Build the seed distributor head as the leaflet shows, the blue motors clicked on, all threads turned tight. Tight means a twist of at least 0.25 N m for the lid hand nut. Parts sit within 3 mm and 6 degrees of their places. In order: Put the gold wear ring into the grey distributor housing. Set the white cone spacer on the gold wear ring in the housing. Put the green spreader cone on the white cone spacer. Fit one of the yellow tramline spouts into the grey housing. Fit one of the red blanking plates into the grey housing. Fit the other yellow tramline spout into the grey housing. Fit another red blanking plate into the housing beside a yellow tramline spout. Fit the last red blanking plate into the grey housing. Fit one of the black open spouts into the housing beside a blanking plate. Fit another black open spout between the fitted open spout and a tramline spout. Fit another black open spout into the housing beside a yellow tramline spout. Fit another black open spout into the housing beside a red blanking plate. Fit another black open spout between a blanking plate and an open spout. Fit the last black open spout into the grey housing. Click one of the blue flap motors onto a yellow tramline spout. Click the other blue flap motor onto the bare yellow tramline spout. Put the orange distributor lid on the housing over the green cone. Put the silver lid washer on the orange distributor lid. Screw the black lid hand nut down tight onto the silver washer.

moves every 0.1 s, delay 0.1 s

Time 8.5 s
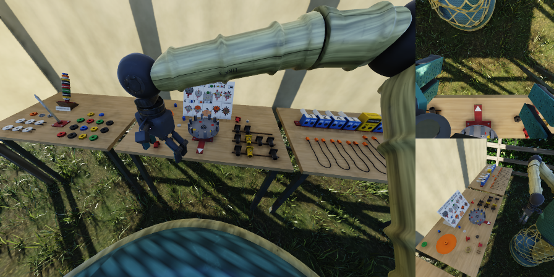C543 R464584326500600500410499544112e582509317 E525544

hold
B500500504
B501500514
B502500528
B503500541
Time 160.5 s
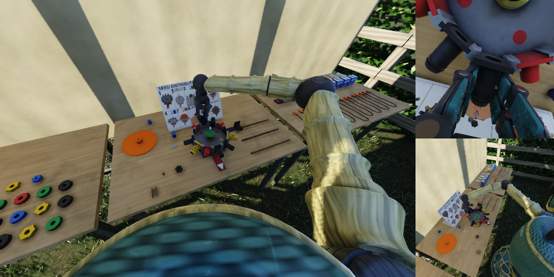C548 R491643423500600501407500465027e593566362 E496548

R500507500
R500505500
hold
R500501500
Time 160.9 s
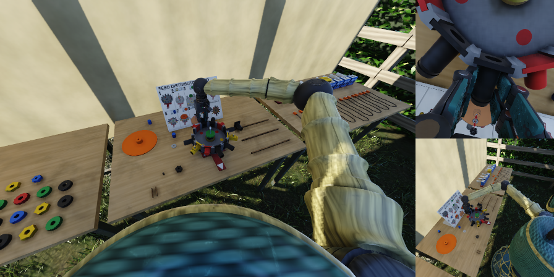C548 R491647423499600501407500464027e592567363 E496548

hold
hold
R499500499500500500513
hold
R500500500
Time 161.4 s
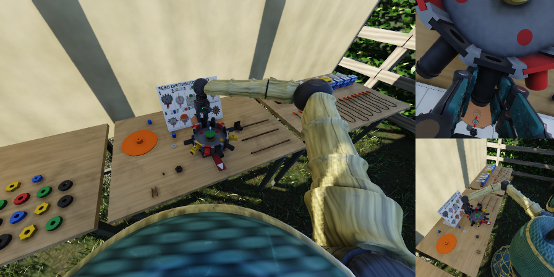C548 R491647423500600501407500465027e592568363 E496548

hold
R500497500
R500493499e501501500
R500482500500501500500
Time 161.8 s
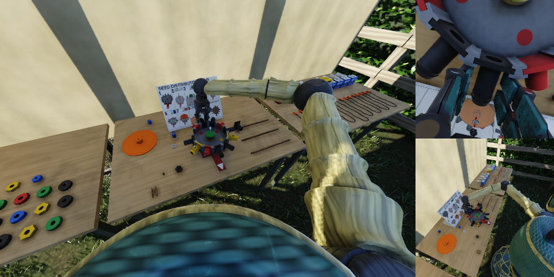C548 R491647423500600501407500464040e592567363 E496548

R502468500500504500500
R507460500500511500500
R515461501500521499500
R524473502500533499510
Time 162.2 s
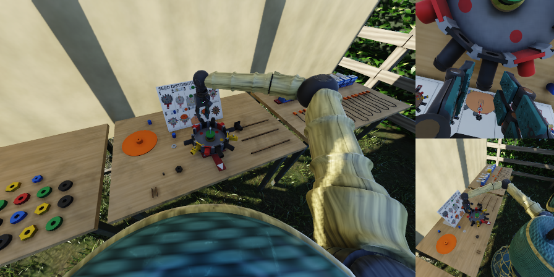C548 R492635423500600501404500472040e595562362 E496548

R531487502500543500500
R535496502499549501500e526497489
R537500503499552500500e526498488
R538503504500553500500e525498488
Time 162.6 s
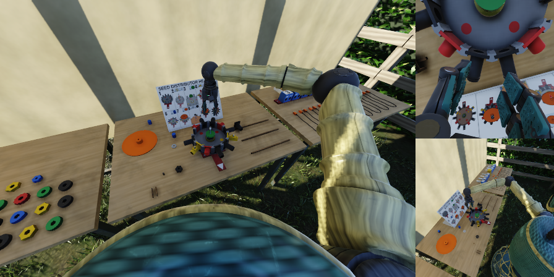C548 R505627424500600501405500532050e604557357 E496548

R537507503500553500500e525500488
R539513502500554500500e526503487
R539518502500554500500e523503488
R538520503500553500500e522506488
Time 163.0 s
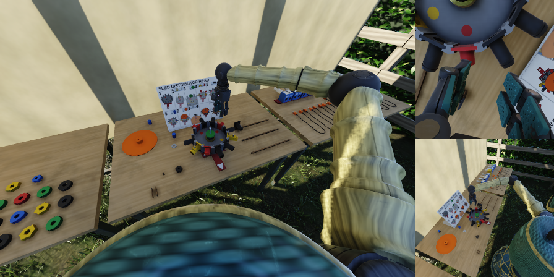C548 R522630425500600500458500591050e615557352 E496548

R537521503500553500500e520507489
R537522502500554500500e521508488
R538521502500554500500
R537521502500551500500
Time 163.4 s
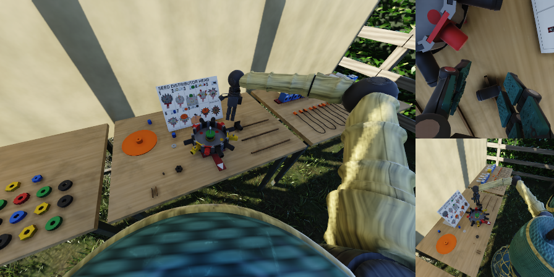C548 R538640426500600500537500593050e625560346 E496548

R533521502500546500500
R526519502500537499500
R517516501500526499500
R509511501500515500500
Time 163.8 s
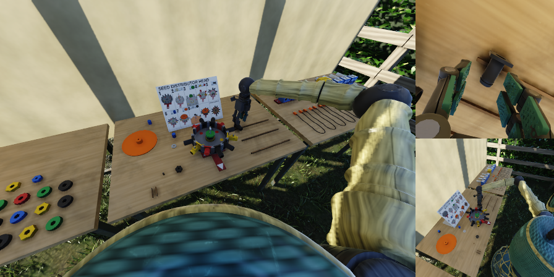C548 R553649427500600500587500548050e631562341 E496548

R504506500500507500500
R501503500
hold
hold
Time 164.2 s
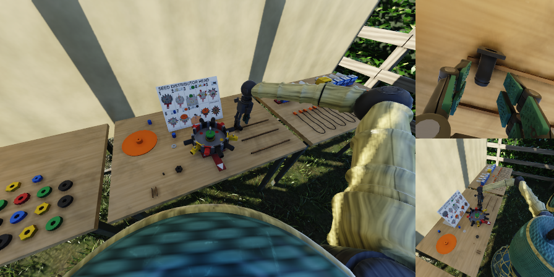C548 R556653427500600500594500535050e632563341 E496548

hold
R498502500
R497505501500499500500e498505502
R497512502e498508502
R498518502e498509502
